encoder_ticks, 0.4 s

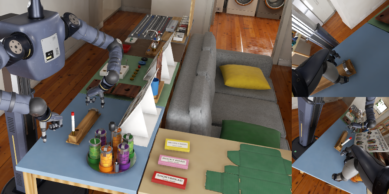R joints 33 90 -60 129 111 -54 -76, 284 -276 173, 0 0 -100, -15 99 0, 49, tips 15 2 124, 15 90 125, 7 44 75, -10 41 66, -21 39 59. L joints 44 50 -80 118 88 -90 -105, 249 186 73, 0 0 -100, 99 15 0, 49, tips 15 -3 125, 15 -91 126, 6 -44 74, -10 -40 66, -21 -39 60. Torso joints 770. Base. Camera 1057 -1274 1034, -29 83 -48, 93 36 7
2426,3073,1367,3514,3313,1435,1185,49,15,2,124,15,90,125,7,44,75,-10,41,66,-21,39,59,2546,2618,1135,3394,3046,1025,849,49,15,-3,125,15,-91,126,6,-44,74,-10,-40,66,-21,-39,60,770,0,0,2048

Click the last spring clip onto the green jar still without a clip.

2422,3087,1364,3513,3325,1437,1168,50,15,2,124,15,90,125,7,44,74,-10,41,65,-21,39,59,2542,2616,1125,3397,3031,1021,838,49,15,-3,125,15,-91,126,6,-44,74,-10,-40,66,-21,-39,60,770,0,0,2048
